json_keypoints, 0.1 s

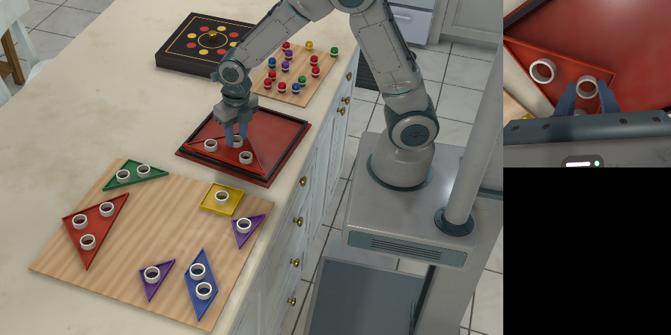R 482 23 45, 1 1 -100, -57 -82 -1, 33. Base. Camera 142 1175 1096, 18 -70 -69, -97 -25 0
{"arm": {"points": [480.2, 22.1, 165.0, 496.7, 44.7, 45.4, 466.6, 1.2, 44.7]}, "base": [0.0, 0.0, 0.000]}

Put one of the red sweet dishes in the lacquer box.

{"arm": {"points": [480.1, 22.0, 158.9, 493.9, 40.7, 39.2, 469.4, 5.3, 38.6]}}
